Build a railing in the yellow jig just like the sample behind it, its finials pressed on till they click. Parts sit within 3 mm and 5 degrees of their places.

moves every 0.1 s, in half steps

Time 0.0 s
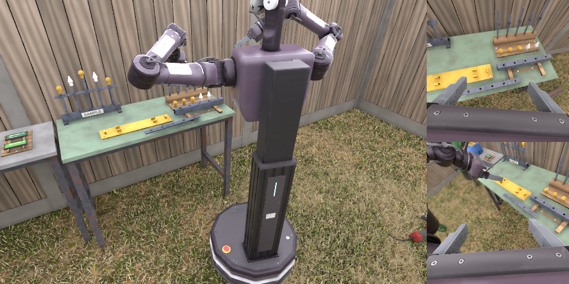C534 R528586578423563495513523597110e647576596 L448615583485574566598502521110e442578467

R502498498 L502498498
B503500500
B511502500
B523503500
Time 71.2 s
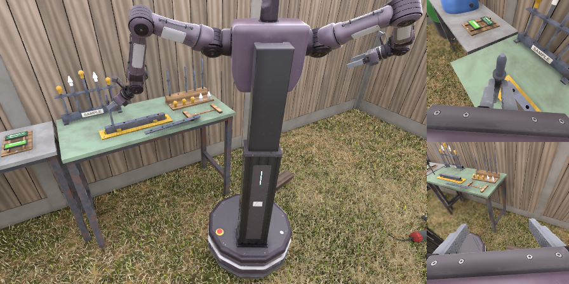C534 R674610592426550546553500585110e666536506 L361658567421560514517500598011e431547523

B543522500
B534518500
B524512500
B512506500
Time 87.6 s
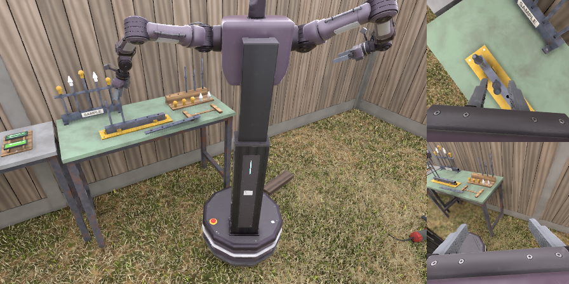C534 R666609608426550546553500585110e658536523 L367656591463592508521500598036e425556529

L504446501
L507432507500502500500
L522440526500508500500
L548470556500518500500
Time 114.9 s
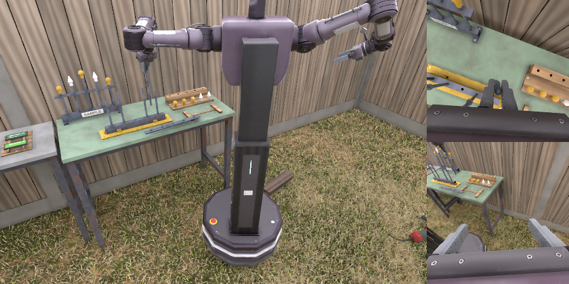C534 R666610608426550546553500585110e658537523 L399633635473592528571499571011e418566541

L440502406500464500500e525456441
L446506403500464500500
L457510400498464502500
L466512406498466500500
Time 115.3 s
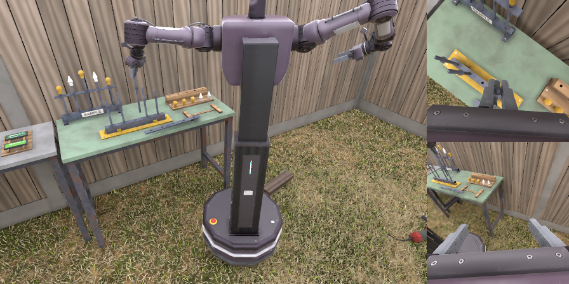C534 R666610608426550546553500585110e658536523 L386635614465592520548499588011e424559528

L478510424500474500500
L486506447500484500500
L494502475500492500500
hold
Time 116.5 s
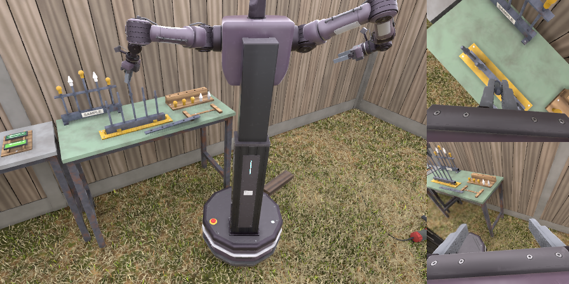C534 R666609608426550546553500585110e658536523 L382637599463592513532500595011e428557522

L502508500e498508500
L502516500
L500522498
L500524498
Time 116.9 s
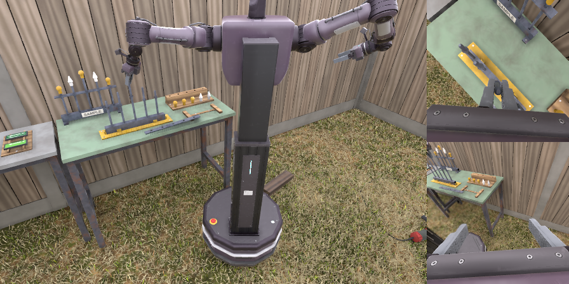C534 R666609608426550546553500585110e658536523 L382641599463592513532500595011e428558522

L502528500
L502532500
L500530498
L500526498
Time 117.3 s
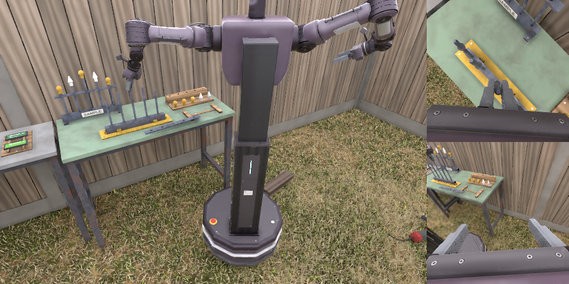C534 R666609608426550546553500585110e658536523 L382649600462592513532500595011e427558524

L502514498
hold
hold
hold
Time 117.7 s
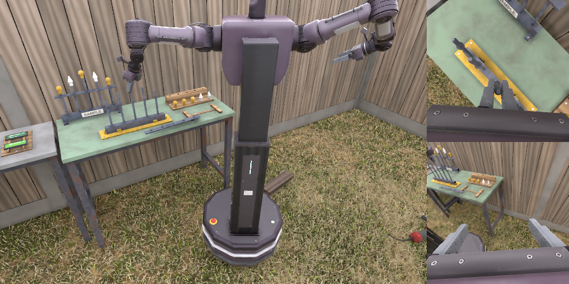C534 R667610608426550546553500585110e658536523 L382650600462592513532500595011e426558524

L500500498500500498525
hold
hold
hold
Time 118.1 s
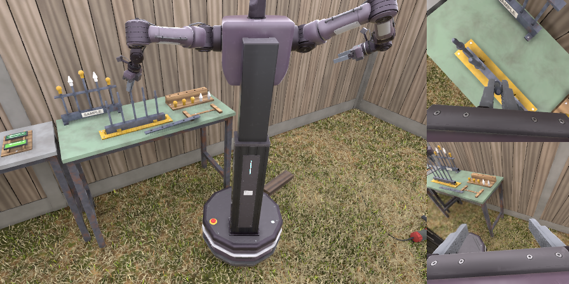C534 R666610608426550546553500585110e658536523 L382650599462592513532500595012e426558524

hold
L500500500
hold
hold
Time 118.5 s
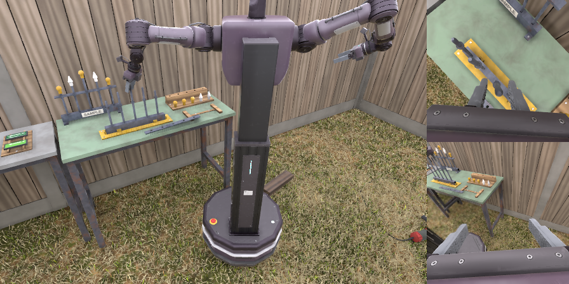C534 R666610608426550546553500585110e658536523 L382650600463592513532500595036e426558524

L500496498
L500476498
L502456498e506502491
L509442497500496500500
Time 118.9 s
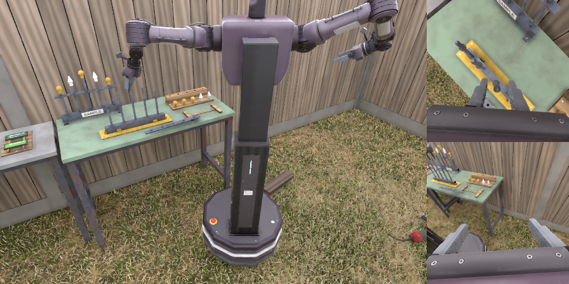C534 R666609608426550546553500585110e658536523 L382645600463592513532500595036e427558523

L521442495500494498518
L556476493499486494500e507480495
L589514490499476492500e501478506
L601532490502472490500e498478516
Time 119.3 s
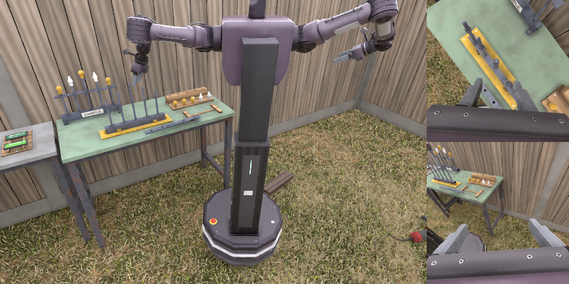C534 R666609608426550546553500585110e658536523 L397640598466594508518498598054e428555522

L603540490502472488500e495476521
L596550493500470486500e483496532
L589560498500470486500
L580572505502470488500
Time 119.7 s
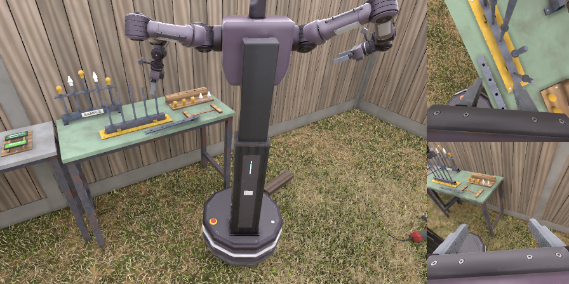C534 R667610608426549546553500585110e658536523 L418652597473596502496497600054e425554529

L570580507502470488500
L561586512502472488500
L554592515502472488500
L552592514500472488500
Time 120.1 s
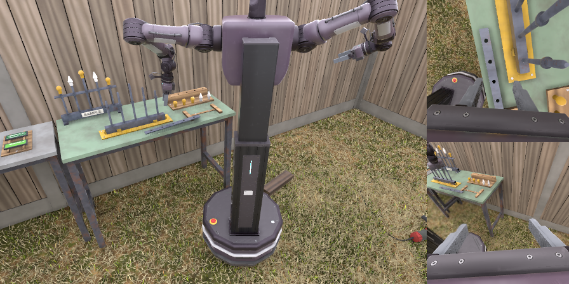C534 R667610608426550546553500585110e658536523 L431672600482598498473497596054e418561544

L552592514500474488500
L552590514502474490500
L549582512502474490500
L537562510501480492500
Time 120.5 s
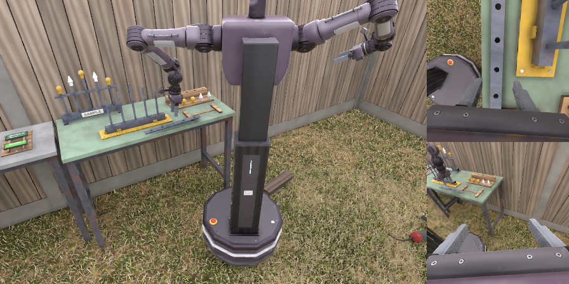C534 R667610609426550546553500585110e658536523 L442692603490599495455500589054e415572561

L523542506503488494500
L512520502
L504504499500498498500
L500498498
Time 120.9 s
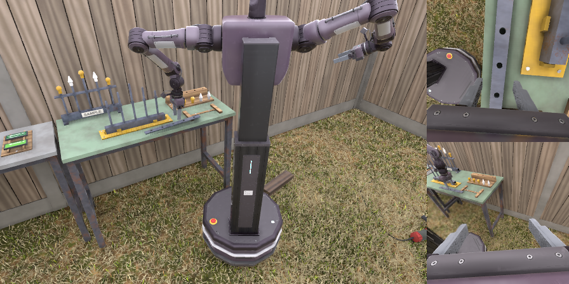C534 R667610608426550546553500585110e658536523 L445696604492600496451500587054e415575565

hold
L498502500
L498512500
L500524498
